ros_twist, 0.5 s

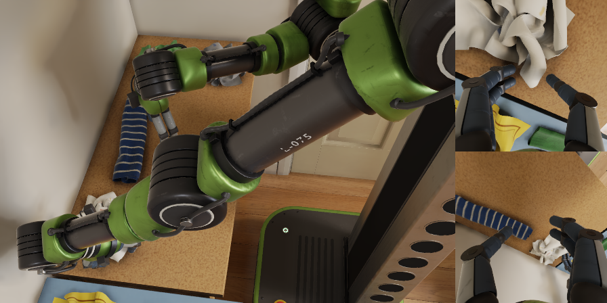R 479 -37 926, 0 0 -100, -64 77 0, 60, tips 0 -39 145, 12 37 147, -12 38 146. L 543 211 784, 2 -22 -98, -91 -42 7, 49, tips 0 33 146, 12 -33 147, -12 -33 147. Base. Camera 223 535 1697, 10 -56 -82, -99 -14 -3

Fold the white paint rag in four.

right_twist: {linear: {x: 0.000, y: 0.000, z: 0.000}, angular: {x: 0.00, y: 0.00, z: 0.00}}
right_gripper: {position: 0.060}
right_thumb: {thumb_x: 0.000, thumb_y: 0.000, thumb_z: 0.000}
right_index: {index_x: 0.000, index_y: 0.000, index_z: 0.000}
right_middle: {middle_x: 0.000, middle_y: 0.000, middle_z: 0.000}
left_twist: {linear: {x: -0.014, y: -0.010, z: -0.007}, angular: {x: 0.22, y: 0.03, z: -0.05}}
left_gripper: {position: 0.050}
left_thumb: {thumb_x: 0.000, thumb_y: 0.000, thumb_z: 0.000}
left_index: {index_x: 0.000, index_y: 0.000, index_z: 0.000}
left_middle: {middle_x: 0.000, middle_y: 0.000, middle_z: 0.000}
cmd_vel: {linear: {x: 0.000, y: 0.000}, angular: {z: 0.000}}
